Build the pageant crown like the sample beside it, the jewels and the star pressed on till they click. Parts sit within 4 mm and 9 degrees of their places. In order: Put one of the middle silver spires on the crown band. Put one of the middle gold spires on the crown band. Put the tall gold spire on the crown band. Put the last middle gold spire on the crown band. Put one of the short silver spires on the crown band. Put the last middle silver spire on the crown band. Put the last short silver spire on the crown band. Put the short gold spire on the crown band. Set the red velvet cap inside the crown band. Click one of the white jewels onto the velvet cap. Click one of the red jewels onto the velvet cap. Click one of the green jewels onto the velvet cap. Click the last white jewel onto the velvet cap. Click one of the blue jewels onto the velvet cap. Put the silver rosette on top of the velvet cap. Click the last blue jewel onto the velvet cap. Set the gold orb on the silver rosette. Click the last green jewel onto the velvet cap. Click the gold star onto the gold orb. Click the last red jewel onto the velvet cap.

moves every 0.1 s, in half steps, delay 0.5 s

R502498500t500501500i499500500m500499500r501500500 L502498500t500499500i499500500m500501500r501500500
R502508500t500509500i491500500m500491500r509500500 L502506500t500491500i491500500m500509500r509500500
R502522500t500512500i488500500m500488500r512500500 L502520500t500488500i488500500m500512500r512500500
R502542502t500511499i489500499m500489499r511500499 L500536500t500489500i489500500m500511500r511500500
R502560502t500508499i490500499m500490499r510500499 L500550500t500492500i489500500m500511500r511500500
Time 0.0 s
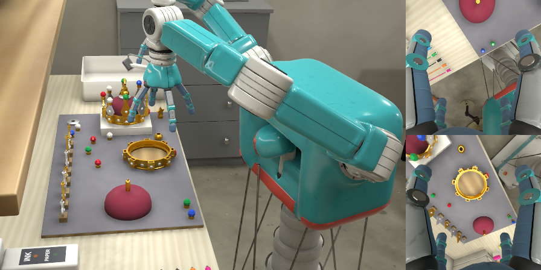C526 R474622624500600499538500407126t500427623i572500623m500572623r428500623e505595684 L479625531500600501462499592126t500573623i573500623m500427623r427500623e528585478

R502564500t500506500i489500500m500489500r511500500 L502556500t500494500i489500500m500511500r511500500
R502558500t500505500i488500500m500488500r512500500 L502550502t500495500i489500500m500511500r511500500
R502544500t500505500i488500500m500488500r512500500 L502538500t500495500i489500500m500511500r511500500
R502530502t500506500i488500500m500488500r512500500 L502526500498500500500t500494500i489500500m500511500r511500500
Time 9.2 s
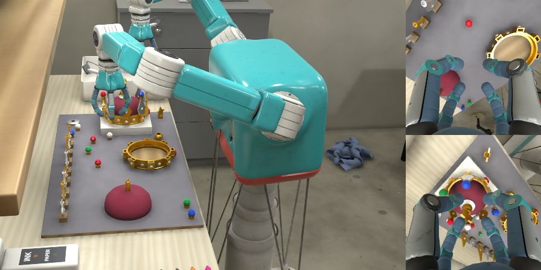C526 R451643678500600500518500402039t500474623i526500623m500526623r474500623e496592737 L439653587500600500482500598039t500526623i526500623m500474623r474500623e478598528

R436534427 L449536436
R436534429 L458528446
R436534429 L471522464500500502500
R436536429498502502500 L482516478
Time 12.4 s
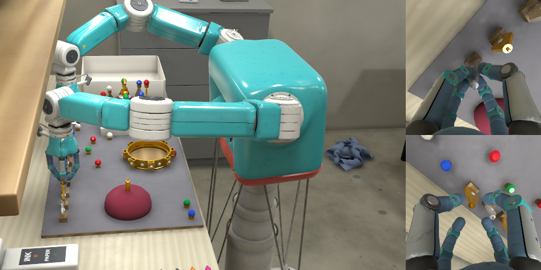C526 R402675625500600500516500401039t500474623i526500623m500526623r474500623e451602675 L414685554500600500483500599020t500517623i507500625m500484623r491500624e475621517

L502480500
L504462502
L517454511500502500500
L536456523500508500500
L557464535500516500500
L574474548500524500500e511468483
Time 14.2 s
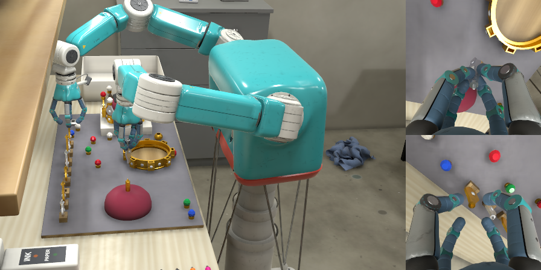C526 R402675625500600500516500401039t500474623i526500623m500526623r474500623e451602675 L456672582499600500534501594017t500516623i506500624m500485623r493500623e478607514

L540506525
L525508514
L514506505
L506500502
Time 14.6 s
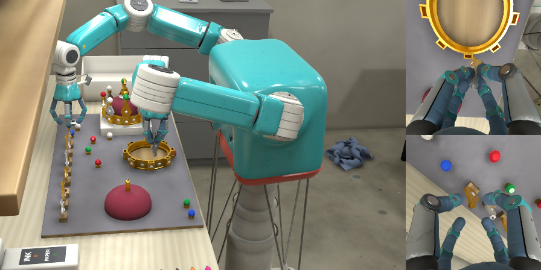C526 R402675625500600500516500401039t500474623i526500623m500526623r474500623e451602675 L473673593500600500554500584017t500516623i506500624m500485623r493500623e477605522

hold
hold
L500498500500502500500
L500500502
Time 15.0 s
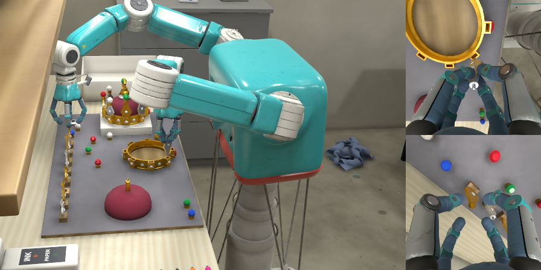C526 R402675625500600500516500401039t500474623i526500623m500526623r474500623e451602675 L480675598500600500558500582017t500516623i506500624m500485623r493500623e475605528

L500500504
L500504504
L502506502
L502506500
L502508500
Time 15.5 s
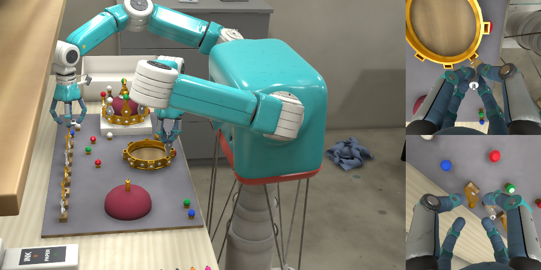C526 R402675625500600500516500401039t500474623i526500623m500526623r474500623e451602675 L481675598500600500558500581017t500516623i506500624m500485623r493500623e475605528

L502508500
L502508500
L502508500m501511495
L502506500
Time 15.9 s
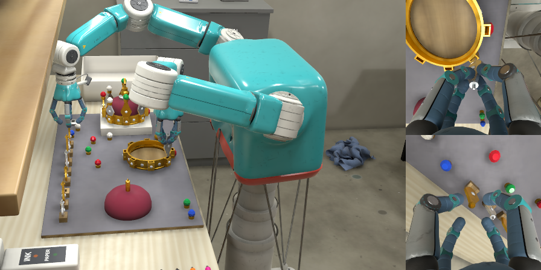C526 R402675625500600500516500401039t500474623i526500623m500526623r474500623e451602675 L480676599500600500558500581017t500516623i506500624m500485623r493500623e475606529

L502506500
L502508500
L502508500
L502496500t500491495i484499490m501513493r514499491
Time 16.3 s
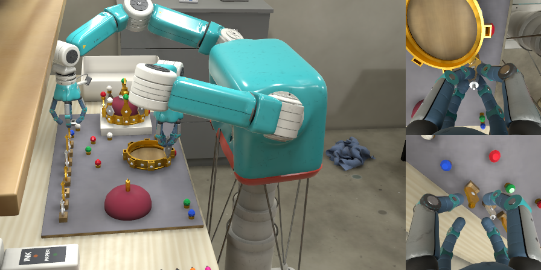C526 R402675625500600500516500401039t500474623i526500623m500526623r474500623e451602675 L480679599500600500558500581017t500516623i506500624m500485623r493500623e475608530

Lm501514493
Lt500491496m501514494
Li484499490m501513494r514499491
hold
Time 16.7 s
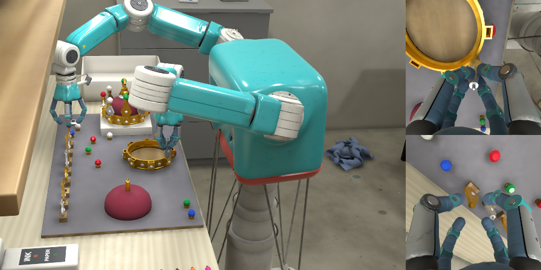C526 R402675625500600500516500401039t500474623i526500623m500526623r474500623e451602675 L480680599500600500558500581017t500516623i506500624m500485623r493500623e474609530

hold
R498516502t500505500i495500500m500495500r505500500 Lt500494497i489500494m501509496r510500494
R496536502 L502496500t500499499i497500499m500502499r502500499
R498540502t500505500i495500500m500495500r505500500 Lt500501500i501500500m500499500r499500500
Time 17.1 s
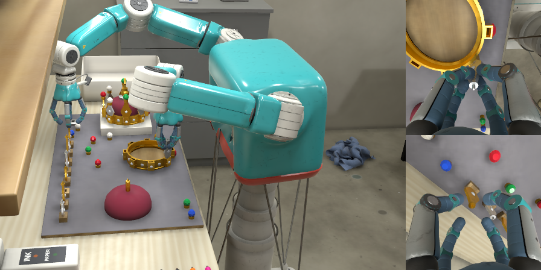C526 R402675625500600500516500401039t500474623i526500623m500526623r474500623e451602675 L480680599500600500558500581017t500515623i506500624m500485623r493500623e474609530

R500530502t500505500i495500500m500495500r505500500 Lt500502500i502500500m500498500r498500500
R502514500t500505500i495500500m500495500r505500500 Lt500503500i503500500m500497500r497500500
Rt500505500i495500500m500495500r505500500 Lt500505500i507500499m500495500r493500500
R502498500t500505500i494500500m500494500r506500500 Lt500511500i518500499m500489500r484500500
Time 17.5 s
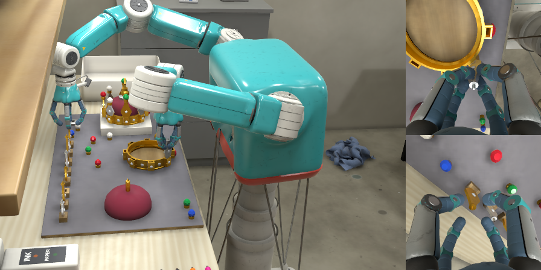C526 R401679625500600500516500401032t500478623i523500623m500523623r477500623e450605674 L480680599500600500558500581018t500516623i507500624m500485623r492500623e474609530

Rt500501500i494500500m500499500r506500500 L502494500t500507500m500491500
Rt500500499i494500499r506500499 L502478500t500503500m500495500
Ri494500500r506500500 L498458498m500499500
Ri494500500m500499499r506500500 L483452493502498500500
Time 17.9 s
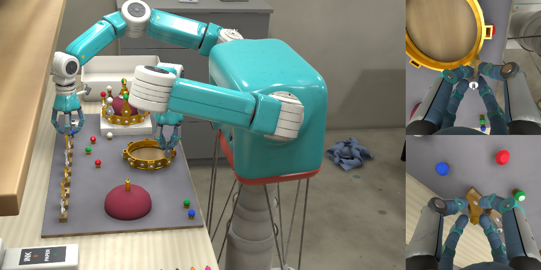C526 R401683625500600500516500401022t500483623i518500623m500518624r482500623e449607674 L480680599500600500558500581025t500520623i510500624m500481623r489500623e474609529

Ri495500500r505500500 L465454485500494500500
Ri494500499r506500499 L438466469500484500500
Rt500502499i496500498m500496498r503500498 L417480455500476500500
Rt500506497i491500494m500489495r509500494 L408492444500472500500
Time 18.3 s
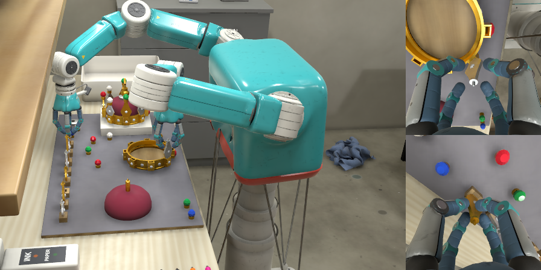C526 R401683625500600500516500401022t500483623i511500623m500518624r489500623e449607674 L480676599500600500559500581039t500526623i525500623m500473623r475500623e475606529

Rt500508496i487500492m500487494r512500492 L410498443500472500500
Ri488500493 L413500437500470500500
R502494500r511500494 L415502433500468502500
R502478500 L419506431500468502500
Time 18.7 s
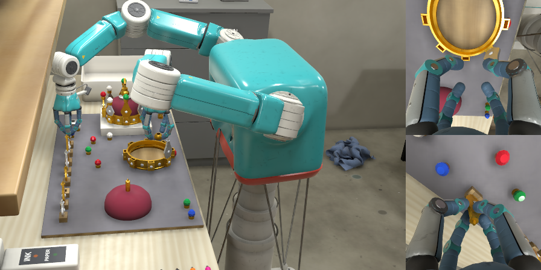C526 R401683625500600500516500401022t500483623i508500624m500518624r493500624e449607674 L470669594500600500551500586039t500526623i526500623m500474623r474500623e476604524

R504462500 L424506428500468500500e506510476
R520462502500492500500 L426506424500468500500e506508480
R538470503500484500500 L428506422500468502500
R548478504500476500500t500507497i487500493m500488495r511500493 L432508418498470502500
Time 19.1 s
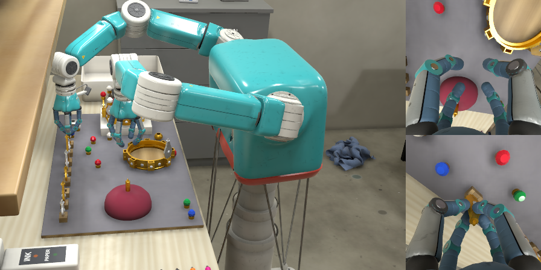C526 R401683625500600500516500401019t500484622i507500623m500516623r493500623e449607674 L450669580501600501531499595039t500526623i526500623m500474623r474500623e478607515

R550484502500468500500i488500493m500489495r511500494 L438508419498474502500
R550488502500464500500 L448510424500478500500
R546490502500464500500 L459510436500482500500
R546490502500464500500 L474510456
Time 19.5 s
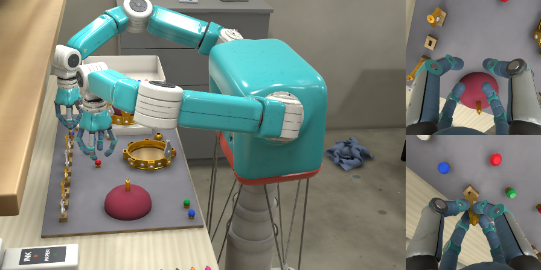C526 R404677625500600500520500402019t500484622i507500623m500516623r493500623e450604675 L432671563501600501506499600039t500526623i526500623m500474623r474500623e479609510

R544490504500466500500 L486508475500498502500
R544490504500466500500 L493504487
R544492502498464498500
R542492501500464498500 L502498500
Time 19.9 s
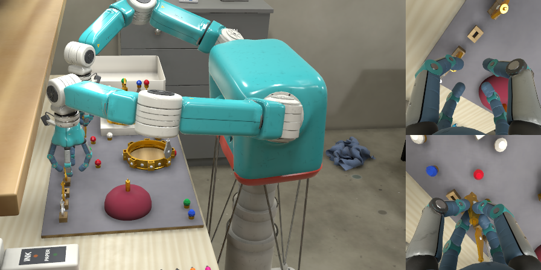C526 R414675626499600500543500410018t500485622i507500623m500516623r493500623e452598681 L419674546501600500487500599039t500526623i526500623m500474623r474500623e480613507

R542492503500464500500
R542492501500464500500
R542494503500466500500
R542494503500464500500e507488511
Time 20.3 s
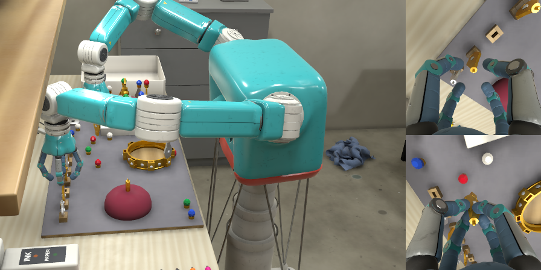C526 R425673626500600500568500427018t500485622i507500623m500516623r493500623e455595687 L416676540500600500485500599039t500526623i526500623m500474623r474500623e479616506

R542492501498464500500
R542492501500466500500
R542494503500466500500
R544494504500464500500
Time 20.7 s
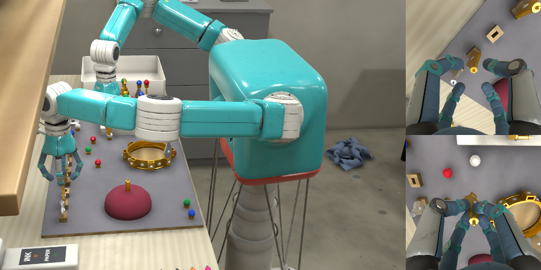C526 R432673626500600500584500445018t500485622i507500623m500516623r493500623e456594689 L416676540500600500485500599039t500526623i526500623m500474623r474500623e480616506

R546494502500464500500
R548494502500464500500
R548496504498466500500
R550500504498466500500
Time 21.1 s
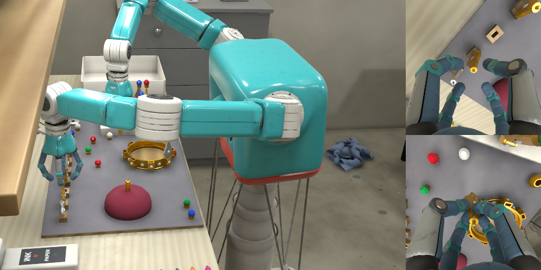C526 R441672627500600500595500469018t500485622i507500623m500516623r493500623e457592691 L416676540500600500485500599039t500526623i526500623m500474623r474500623e480615506

R550502502500468500500
R542506501500478498500
R530508502500490498500
R514506501e500496494
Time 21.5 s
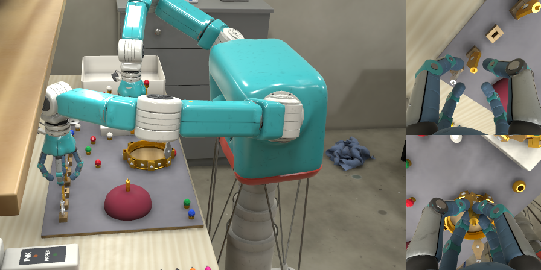C526 R451671627499600500600501497018t500485622i507500623m500516623r493500623e458591693 L416676540500600500485500599039t500526623i526500623m500474623r474500623e480615506

R506500500
hold
hold
R500498500
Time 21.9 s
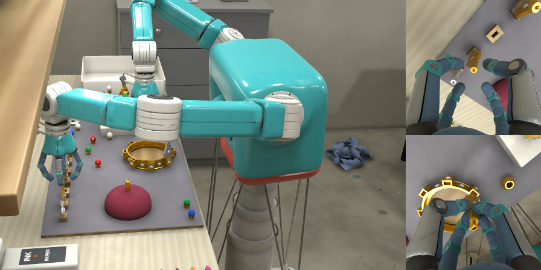C526 R460673627500600499599500516018t500485622i507500623m500516623r493500623e458591694 L416676540500600500485500599039t500526623i526500623m500474623r474500623e480615506

R498498498
R498500496500502502500
R498502496
R500504498
R502506500
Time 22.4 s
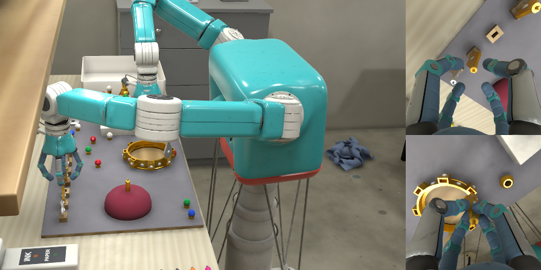C526 R462674627500600500599500517018t500485622i507500623m500516623r493500623e458590693 L416676540500600500485500599039t500526623i526500623m500474623r474500623e480615506

R504508500
R502508500
R502508500
R502506500
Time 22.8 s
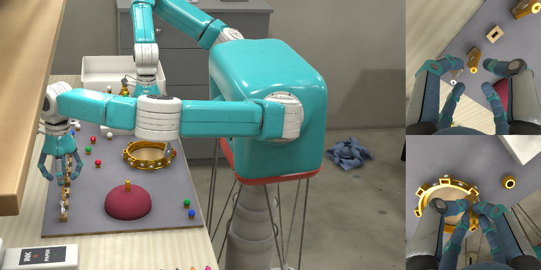C526 R461674627499600500599501516018t500485622i507500623m500516623r493500623e458591692 L416676540500600500485500599039t500526623i526500623m500474623r474500623e480615506

R502506500
R502506500i487499492m500490496r511499493
R502506500
R502508500
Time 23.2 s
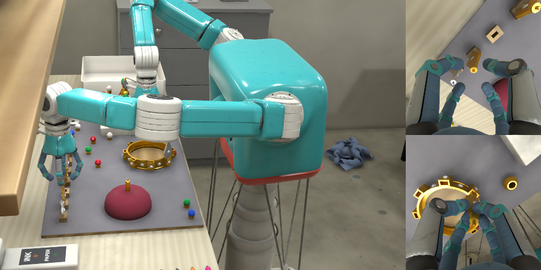C526 R461677627499600500599501516018t500485622i507500623m500516623r493500623e457592691 L416676540500600500485500599039t500526623i526500623m500474623r474500623e480615506

R502508500
R502506502
R502496500t500508496i485499491m500487494r513499492
R502496500t500509496i485499490m500486493r514499491
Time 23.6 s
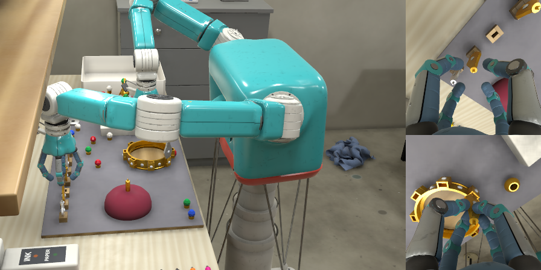C526 R461679627500600500599501516018t500485622i507500623m500516623r493500623e457593691 L416676540500600500485500599039t500526623i526500623m500474623r474500623e480615506

Ri485499490r514499491
Ri485499490r514499491
Ri485499491m500487494r514499492
hold
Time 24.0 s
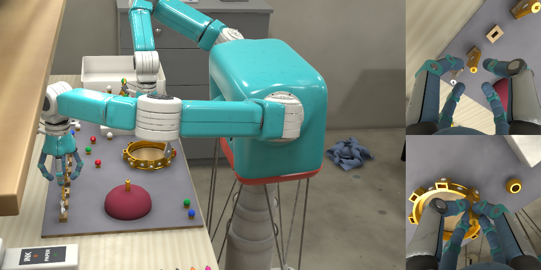C526 R461680626499600499599501516019t500485622i507500623m500516623r493500623e456594691 L416676540500600500485500599039t500526623i526500623m500474623r474500623e480615506

Rt500507497i487499492m500489495r512499493
R500498502t500503499i494500497m500495498r505500497
R500496502t500499500i501500500m500501500r499500500
Rt500498500i502500500m500502500r498500500
Rt500497500i503500500m500503500r497500500
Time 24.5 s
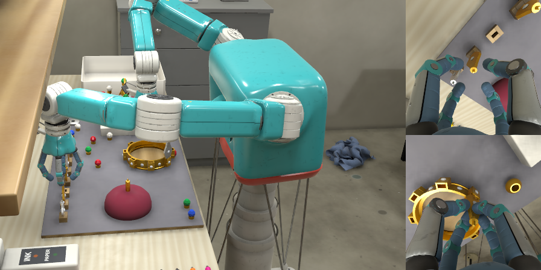C526 R461680626499600500599501516018t500485622i507500623m500516623r494500623e456594691 L416676540500600500485500599039t500526623i526500623m500474623r474500623e480615506

Rt500496500i504500500m500504500r496500500
Rt500490500i516500500m500510500r484500500
Rt500492500m500508500r484500500
R502496500t500496500i512500500m500504500
R502480500
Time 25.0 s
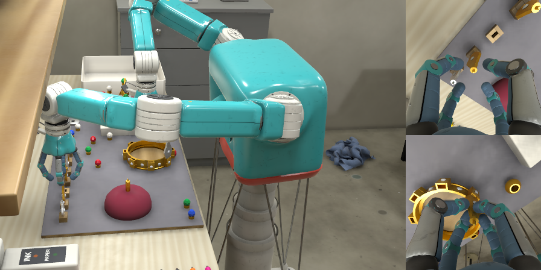C526 R461680627499600500599501516022t500483623i509500623m500518623r492500623e456594691 L416676540500600500485500599039t500526623i526500623m500474623r474500623e480615506

R500460500i503500500
R487440493
R467430481r499500500
R442440467
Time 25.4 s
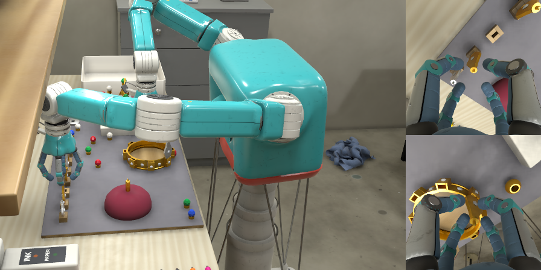C526 R461680627499600500599501516037t500475623i520500623m500525623r481500623e456594691 L416676540500600500485500599039t500526623i526500623m500474623r474500623e480615506

R420460453
R408478448
R406488448e481518440
R404494446
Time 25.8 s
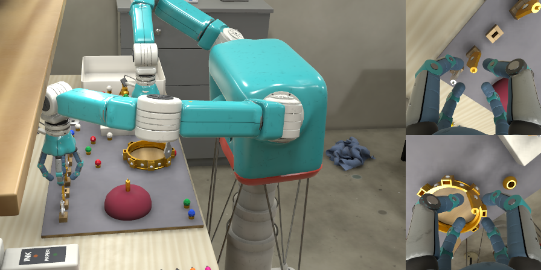C526 R460672626499600499599501516039t500474623i526500623m500526623r474500623e458590693 L416676540500600500485500599039t500526623i526500623m500474623r474500623e480615506

R404500446
R404506446
R406510448
R416514453
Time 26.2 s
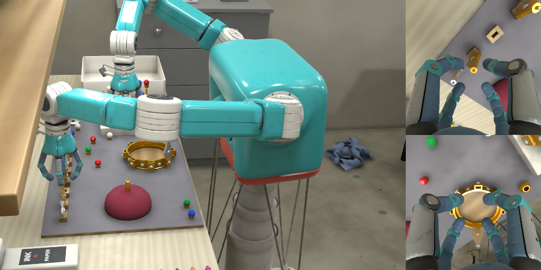C526 R443663617500600500599500516039t500474623i526500623m500526623r474500623e456591686 L416676540500600500485500599039t500526623i526500623m500474623r474500623e480615506

R429520460
R452522474
R475522488
R490514497
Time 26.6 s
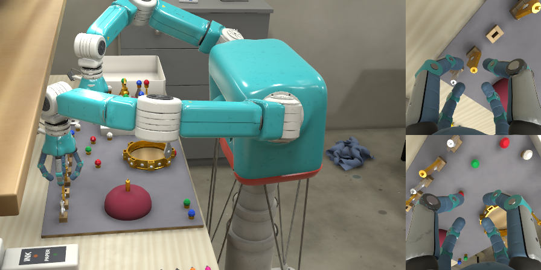C526 R422663606501600500599499516039t500474623i526500623m500526623r474500623e452598670 L416676540500600500485500599039t500526623i526500623m500474623r474500623e480615506

hold
R500496500500500502500
hold
hold
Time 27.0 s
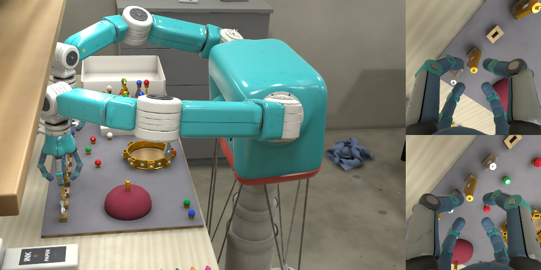C526 R407667597501600500599499516039t500474623i526500623m500526623r474500623e451608654 L416676540500600500485500599039t500526623i526500623m500474623r474500623e480615506

hold
R504518502t500504500i495500500m500496500r505500500
R504538504500498500500
R502542504t500504500i495500500m500495500r505500500
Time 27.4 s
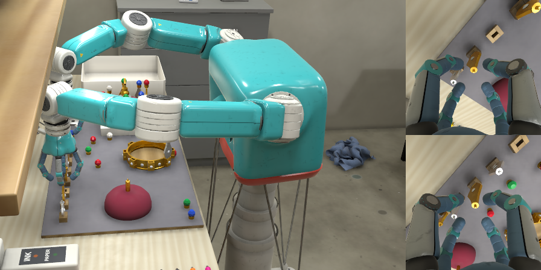C526 R405670597500600500599500516039t500474623i526500623m500526623r474500623e451610652 L416676540500600500485500599039t500526623i526500623m500474623r474500623e480615506

R502532502t500504500i495500500m500495500r505500500
R504516500t500504500i495500500m500495500r505500500
Rt500504500i495500500m500495500r505500500
Rt500504500i494500500m500495500r505500500
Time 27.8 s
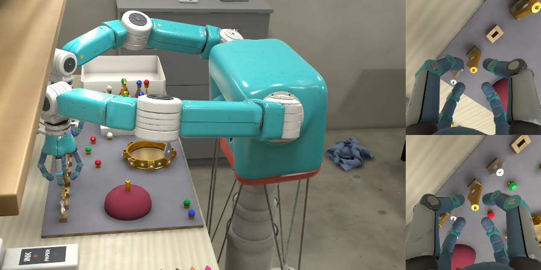C526 R406673597500600500599500516035t500476623i524500623m500524623r476500623e451611653 L416676540500600500485500599039t500526623i526500623m500474623r474500623e480615506

Rt500504500i494500500m500495500r505500500
Rt500504501i499500500m500495500r501500500
Rt500504500i500500499m500495500
Rt500505500m500495500
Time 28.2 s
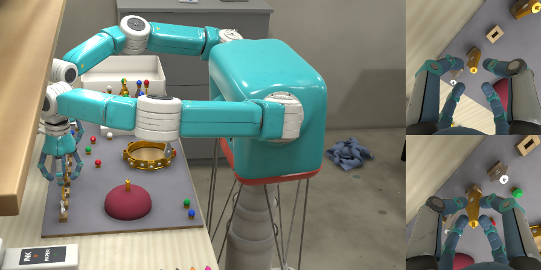C526 R406679597500600500599500517025t500481623i518500623m500519623r481500623e450615653 L416676540500600500485500599039t500526623i526500623m500474623r474500623e480615506

Rt500505500m500495500
Rt500505500m500494500
Rt500505500m500494500
Rt500505500m500494500
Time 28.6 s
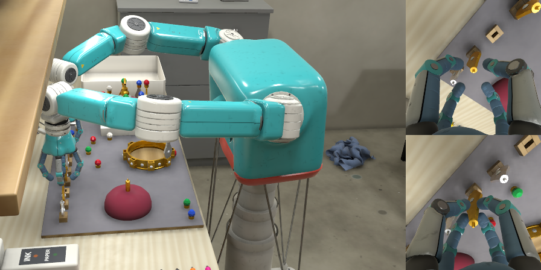C526 R406679597500600500599500517013t500487623i516500624m500513623r483500624e450614653 L416676540500600500485500599039t500526623i526500623m500474623r474500623e480615506

Rt500502498i495500498m500495497r505500498
Rt500506495i489500495m500488492r512500494
R502494500t500510493i484500492m500483488r517500492
R502478500t500511493i484500491m500483488r516500491
